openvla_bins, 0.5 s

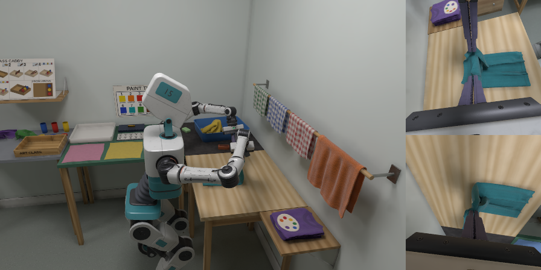R 226 153 1674, 5 59 80, -100 8 0, 3. L 216 105 1772, 16 99 -1, -98 15 -14, 5. Base. Camera 1024, 2 -90 -44

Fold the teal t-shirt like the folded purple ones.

75 132 123 120 109 111 0 76 132 123 138 153 135 13 128 128 128
